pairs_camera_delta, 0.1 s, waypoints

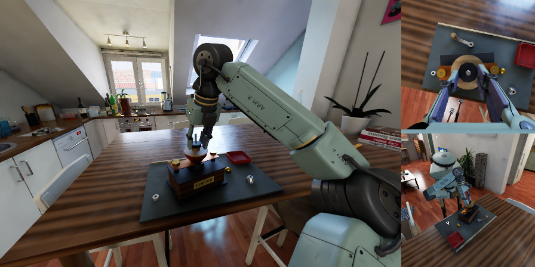R -12 30 447, -16 77 62, 89 -15 42, 38. Base. Head 13 19. Camera 352, 0 -95 -32

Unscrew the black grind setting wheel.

position x=+6 y=-3 z=+8 rotation rx=-0.2 ry=-52.1 rz=-17.9 grip=-1 | base forward=+0 left=+0 turn_left=+0.0 | head pan=-0.5 tilt=+0.1
